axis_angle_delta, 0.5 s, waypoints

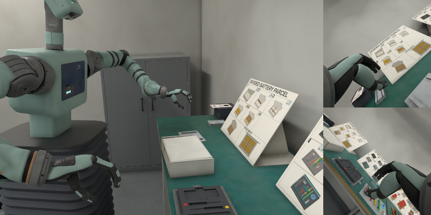R 389 -487 177, 48 22 -85, 77 36 53, 43, tips 13 12 104, 18 67 105, 3 67 105. L 503 357 148, 62 -13 -77, -78 -6 -62, 34, tips 13 -16 104, 18 -63 105, 3 -62 105. Base. Camera 587 -933 463, -16 96 -25, 99 15 -4

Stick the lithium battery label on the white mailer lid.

right position: 0.3 -0.6 -0.4; rotation: 0.83 0.55 -0.08 0.4; gripper: 4.3; thumb: -0.1 0.0 0.0; index: 0.0 0.0 0.0; middle: 0.0 0.0 0.0
left position: 0.3 -0.6 0.0; rotation: 0.78 0.62 -0.11 0.4; gripper: 3.4; thumb: 0.0 -0.1 0.0; index: 0.0 0.0 0.0; middle: 0.0 0.0 0.0
base: -0.3 2.2 -2.8
